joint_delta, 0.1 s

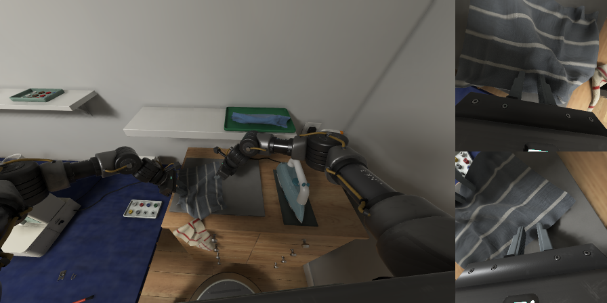R joints 73 15 -96 79 -47 -12 -97, 592 1 898, 22 44 -87, 89 -45 0, 24. L joints 73 40 -99 95 -45 1 -122, 527 166 889, 7 -50 -86, -99 -13 0, 26. Torso joints 826. Base. Head -5 45. Camera 131 -7 1524, 70 -6 -71, -9 -100 0

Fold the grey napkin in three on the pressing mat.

R486495498489518483502500 L500499499499500499499500 B500500500
